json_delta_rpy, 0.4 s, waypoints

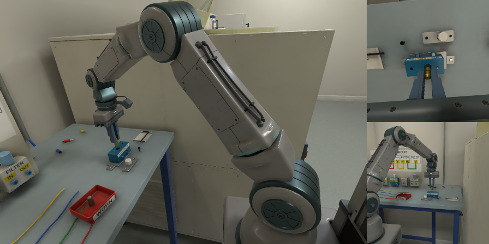R 576 -244 94, 0 0 -100, 5 100 0, 12. Base. Camera 184 312 453, 20 -87 -44, -98 -20 -5

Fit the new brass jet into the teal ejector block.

{"arm": {"position": {"x": -2.0, "y": -0.4, "z": -8.0}, "rotation": {"roll": -0.2, "pitch": -0.2, "yaw": -0.2}, "grip": 0.00}, "base": {"forward": -0.1, "left": 0.0, "turn_left": 0.0}}
